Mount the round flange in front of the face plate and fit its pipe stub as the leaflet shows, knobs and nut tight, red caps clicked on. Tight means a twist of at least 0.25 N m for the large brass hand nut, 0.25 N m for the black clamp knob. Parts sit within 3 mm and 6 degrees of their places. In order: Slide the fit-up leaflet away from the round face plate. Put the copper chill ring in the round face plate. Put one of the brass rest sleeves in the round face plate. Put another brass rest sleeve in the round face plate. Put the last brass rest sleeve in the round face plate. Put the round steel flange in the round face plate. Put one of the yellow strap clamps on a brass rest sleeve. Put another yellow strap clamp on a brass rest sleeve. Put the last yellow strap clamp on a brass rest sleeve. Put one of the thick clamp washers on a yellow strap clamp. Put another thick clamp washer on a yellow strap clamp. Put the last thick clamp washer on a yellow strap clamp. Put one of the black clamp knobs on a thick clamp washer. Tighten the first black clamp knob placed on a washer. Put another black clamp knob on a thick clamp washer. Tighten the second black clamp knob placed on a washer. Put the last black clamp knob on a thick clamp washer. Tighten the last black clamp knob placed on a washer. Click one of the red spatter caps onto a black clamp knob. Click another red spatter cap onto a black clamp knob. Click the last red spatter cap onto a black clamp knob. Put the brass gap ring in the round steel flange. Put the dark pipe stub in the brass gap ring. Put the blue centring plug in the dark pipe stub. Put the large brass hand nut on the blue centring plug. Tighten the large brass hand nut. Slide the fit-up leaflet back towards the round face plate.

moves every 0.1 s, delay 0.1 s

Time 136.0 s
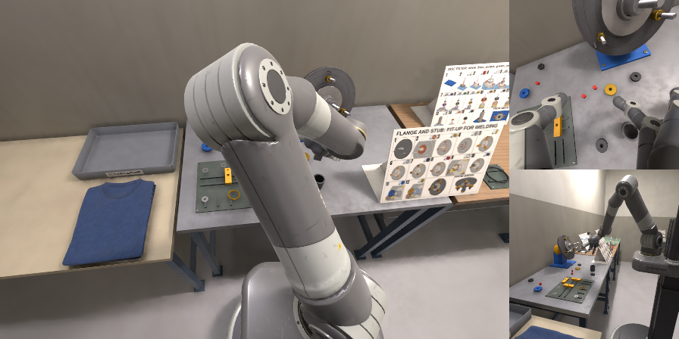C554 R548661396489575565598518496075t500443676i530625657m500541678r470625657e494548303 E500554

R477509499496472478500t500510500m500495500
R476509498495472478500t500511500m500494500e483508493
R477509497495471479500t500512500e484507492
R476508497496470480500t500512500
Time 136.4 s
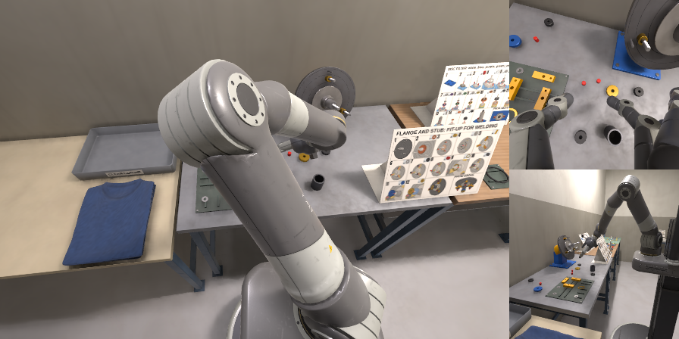C554 R537666395490583555591485538054t500454676i530625657m500532678r470625657e486551299 E500554

R477508496496470481500t500513500
R476508496495470482500t500507498i500498502m500489497r500498502
R476509496495469483500t500503500i500501500m500499500r500501500
R475509495495468484500t500503500
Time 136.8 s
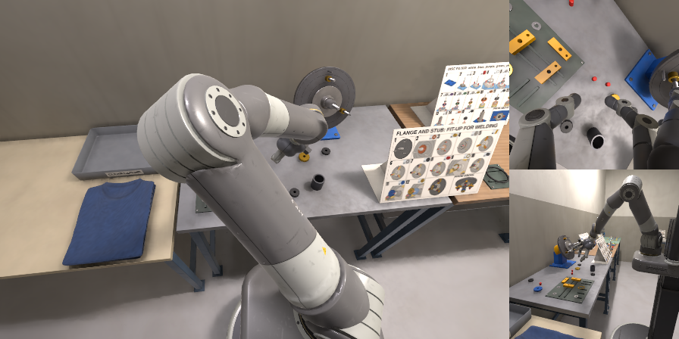C554 R527669393492589545556466576035t500466676i530624657m500525677r470624657e483552296 E500554

R476508495495468484500m500505501e493503496
R475508495495467485500e493504497
R474509494494467487500e495503498
R474509495494467488500
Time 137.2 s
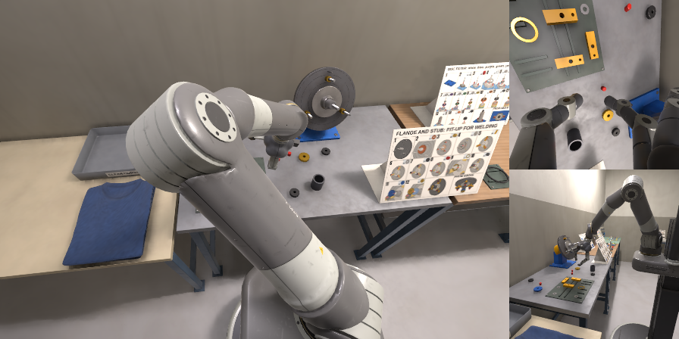C554 R515674390494594534502466594037t500468676i530624657m500529678r470623658e481553295 E500554

R474509495494467488500
R472510495494467489500
R471510495494466491500i500501499e497504503
R471510496494466492500
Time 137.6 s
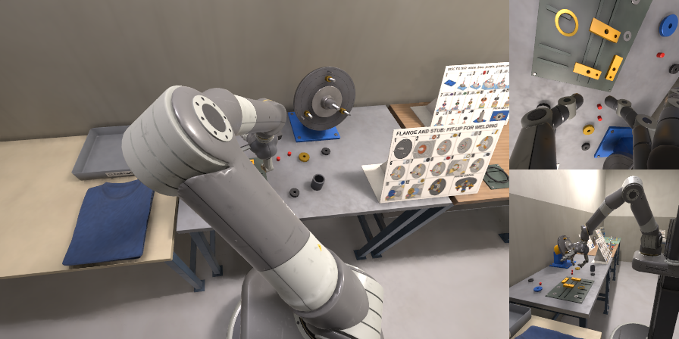C554 R503678388496597523449478583037t500468676i530624658m500529678r470623658e480555295 E500554

R470511496494465492500
R469512496494465493500
R468513498494465495500e497509511
R467515499493465496500
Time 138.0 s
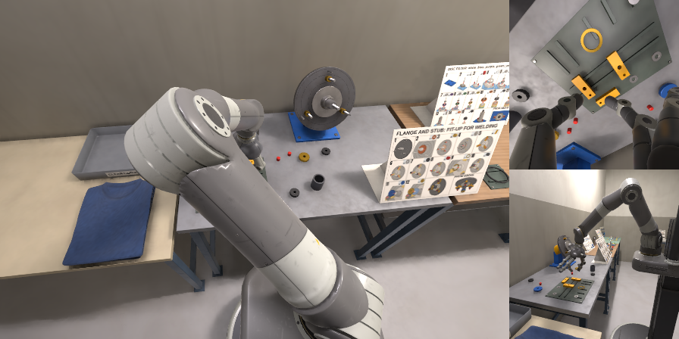C554 R490683386498599512411493545037t500468676i530623658m500529678r470623658e479558299 E500554

R467517500493467496500
R469518501494470498500
R475519501496478499500
R483518501497486500500e494515511
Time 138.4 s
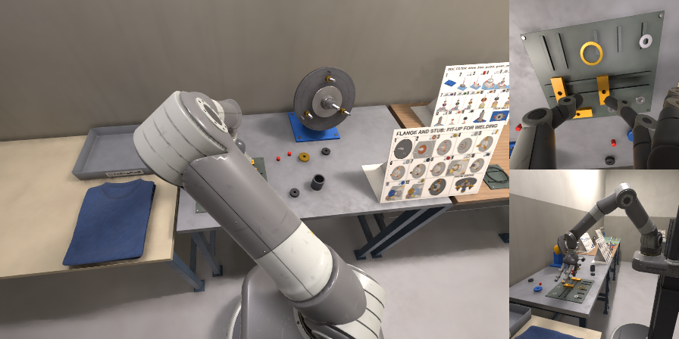C554 R477690385500600503400500502037t500468676i530623658m500529678r470623658e478562304 E500554

R491515501498492500500
R498511500
R501505500
hold
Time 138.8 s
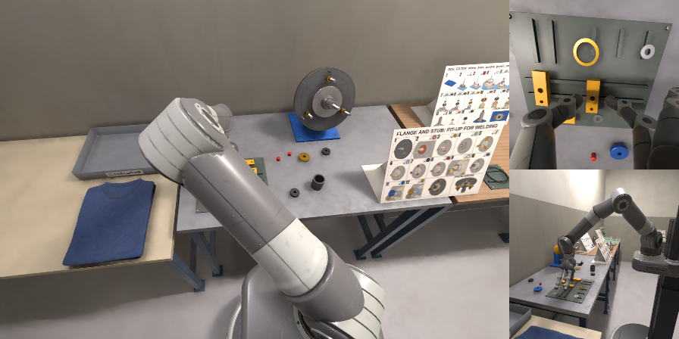C554 R472697386501600499401501488037t500468676i530623658m500529678r470623658e475568308 E500554

hold
R501509500501501501500
R501518500
R501519500
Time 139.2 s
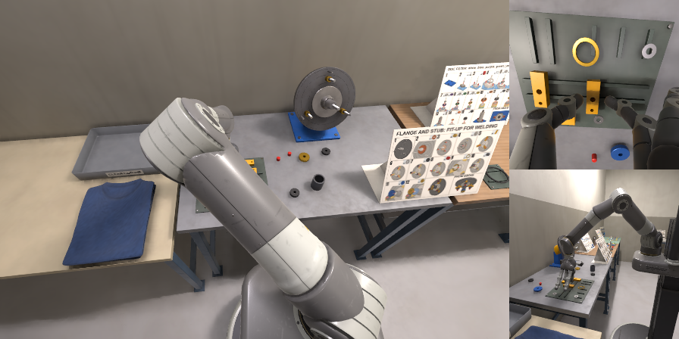C554 R472700386500600500401500489037t500468676i530623658m500529678r470623658e475569310 E500554

R500514500
R500507499
hold
hold
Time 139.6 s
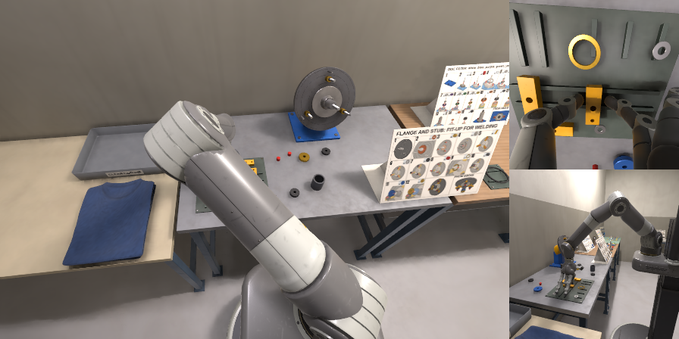C554 R472705386500600500401500489037t500469676i530623658m500529678r470623658e475571311 E500554

Rt500505500m500495500
hold
Rt500505500m500495500
Rt500505500m500495500
Rt500505500m500495500
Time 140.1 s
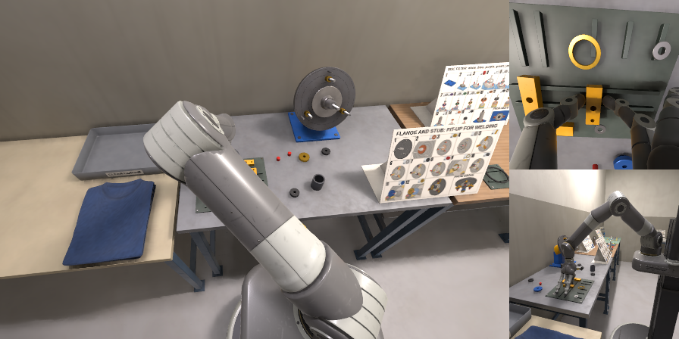C554 R473705386500600500401500489028t500473676i530623658m500524678r470623658e475571311 E500554

R500501500t500505500m500495500
Rt500501500m500499500
Rt500504499i500500499m500494498r500500499
Rt500507497i500497503m500489495r500497503
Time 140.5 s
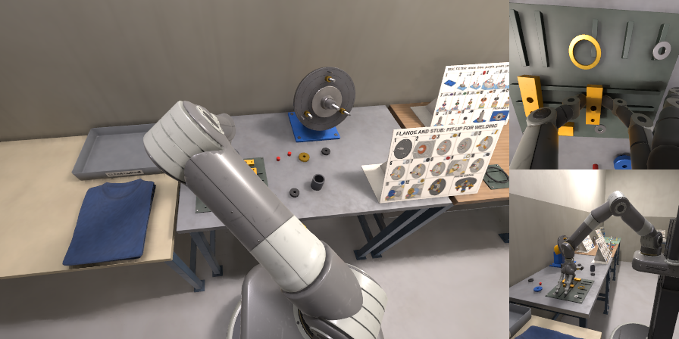C554 R473705386500600500401500489023t500475676i530623659m500522678r470623659e475571311 E500554

Rt500510496i500493506m500485494r500493506
Ri500492506r500492506
Rt500510497i500491507r500491506
Ri500493505r500493505
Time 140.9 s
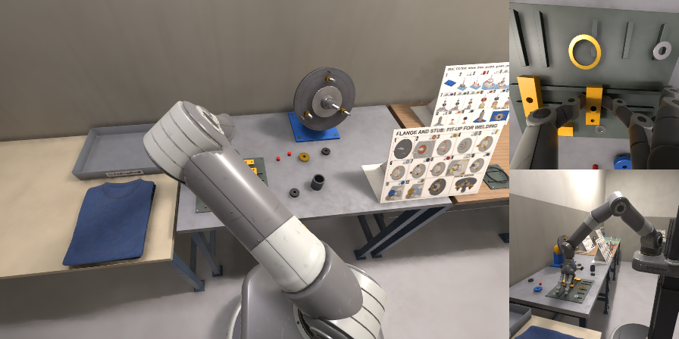C554 R473705386500600500401500489021t500476675i530613666m500520677r470612667e474571311 E500554

Ri500494504r500492505
Rr500492505
R500495500i500496502
R500487500i500496502r500495503
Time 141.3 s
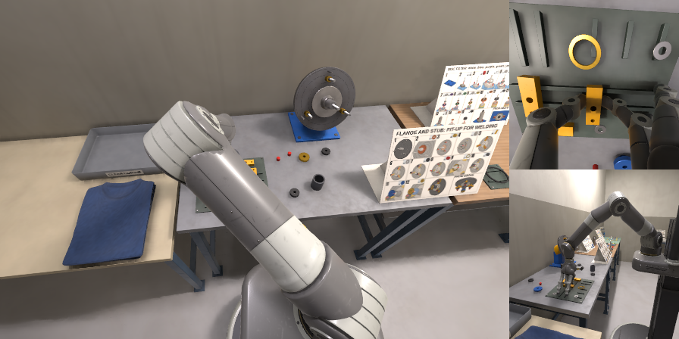C554 R473704385500600500401500489021t500476676i530607671m500520677r470604672e475571310 E500554

R504480502501502500500i500495502r500496502e502489491
R511477502502503500500i500495503e504487490
R521476504504506501500i500494503r500498501e509483491
R533476506506510501500i500494503r500497501
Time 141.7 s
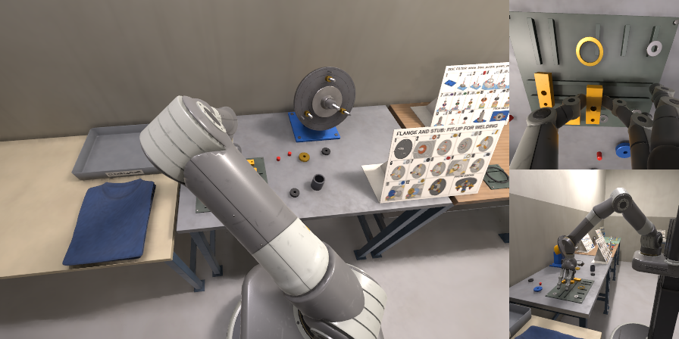C554 R478695387499600504400500494021t500476676i530601674m500520677r470600674e478564307 E500554

R541476507508514502500i500497501
R545478507509516503500i500497501r500497501
R547479507509517503500i500497501r500497501e519479493
R547480506510518504500e519480492
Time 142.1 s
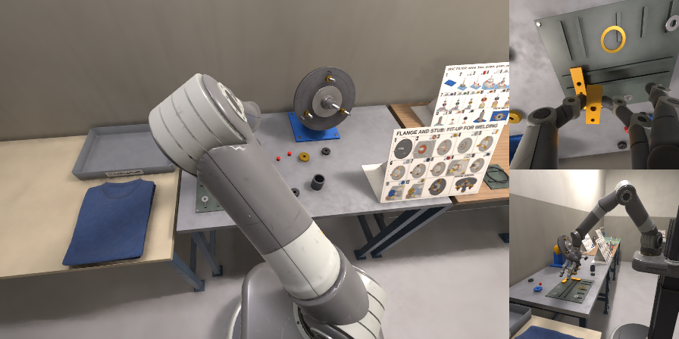C554 R497685390497598517402494517021t500476676i530595676m500520677r470596676e486554303 E500554

R546481505511519505500e524478493
R548481504511520506500e529478495
R548482504511521508500e534478496
R548482505512521509500e540478496
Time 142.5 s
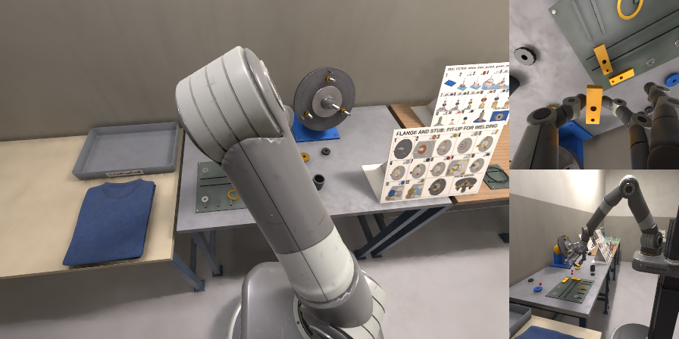C554 R517677393495594535413479545021t500476676i530594676m500520677r470595676e499544301 E500554

R545483505512520510500e544479496
R541484503511519511500e542483497
R539486503510519511500e533488497
R540486504510519513500e520494500
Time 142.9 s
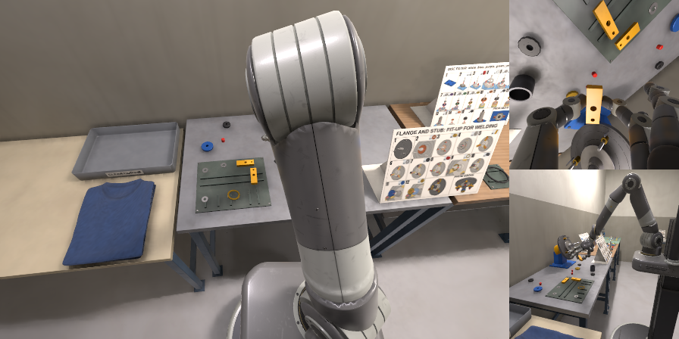C554 R536670396494585552435457563021t500476676i530594676m500520677r470595676e516537300 E500554

R542485506511519515500e513499503
R544484509512520516500e513501508
R547485510512520518500e514504514
R548486513512519519500e516507520
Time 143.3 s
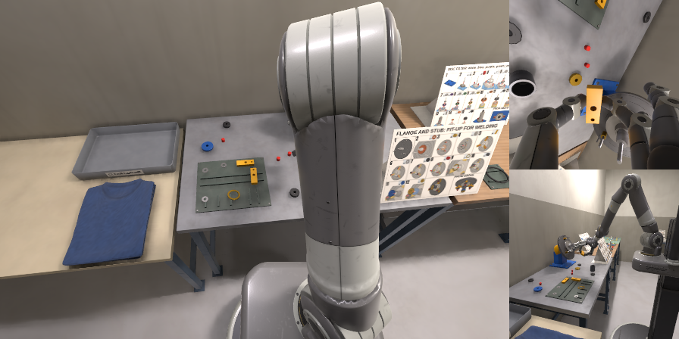C554 R556663400491573567469434568021t500476676i530594676m500520677r470595676e522537303 E500554

R548488514512519520500e519511525
R547490517512517521500e521514529
R546492519511515521500e524518531
R544495523510513520500e526520532
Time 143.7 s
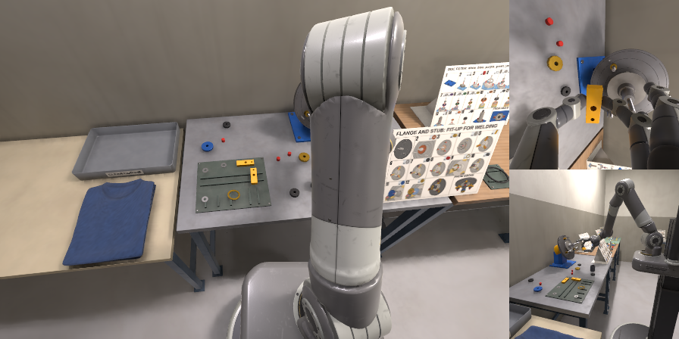C554 R577659408490558581511420558021t500476676i530594676m500520677r470595676e532543316 E500554

R542497526509511519500
R539500529508510517500
R534502531507508515500
R524505530505505511500
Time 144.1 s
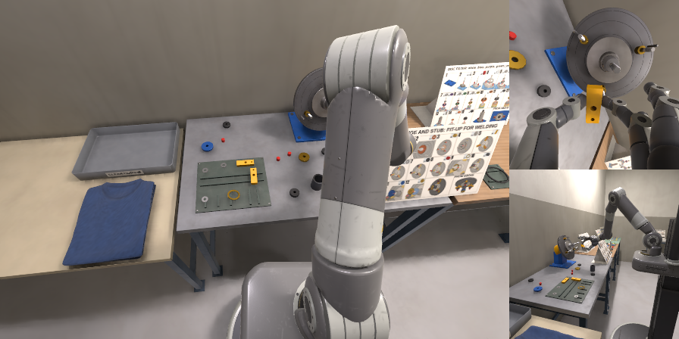C554 R594658421489545589541421545021t500476676i530594676m500520677r470595676e543554329 E500554

R514507527503503506500
R504507521
R499505513501501500500
R498502507
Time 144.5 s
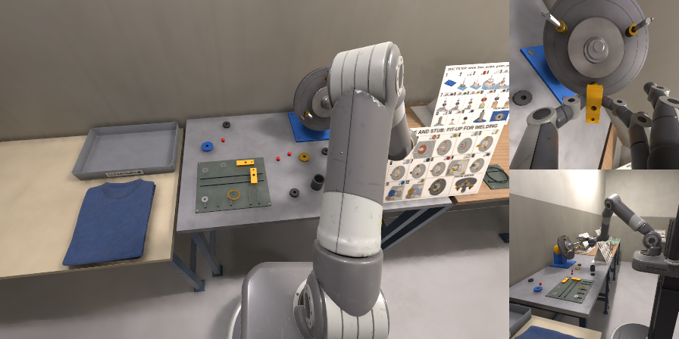C554 R598661430489541590547422541021t500476676i530594676m500520677r470595676e546560335 E500554

hold
hold
hold
hold
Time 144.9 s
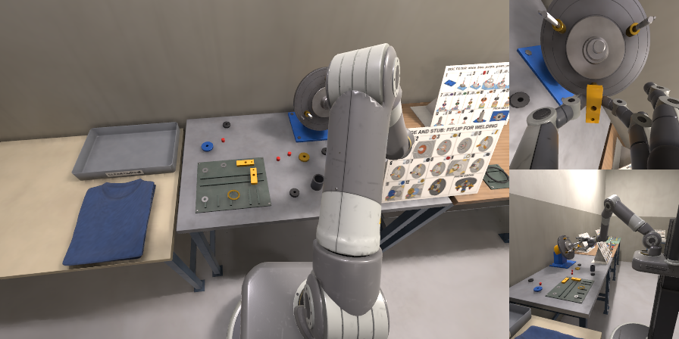C554 R598661431490541590547422541021t500476676i530594676m500520677r470595676e546561336 E500554

hold
R499499501499501499500
R497499502498503498500
R496499503498504496500
R495499504497505495500
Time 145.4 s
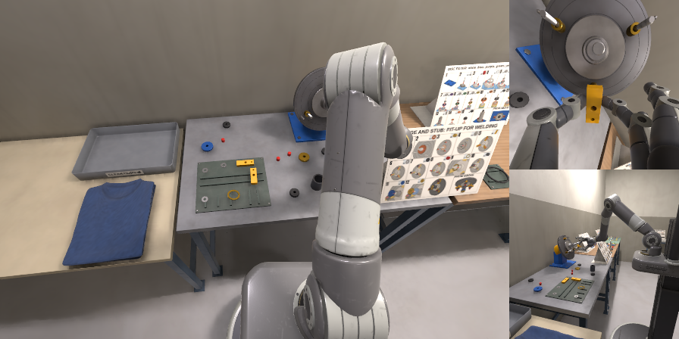C554 R597661431493543590546421541021t500476676i530594676m500520677r470595676e542560335 E500554

R497499504497504496500
R498499502499502498500
R499500501500501500500
R500501503
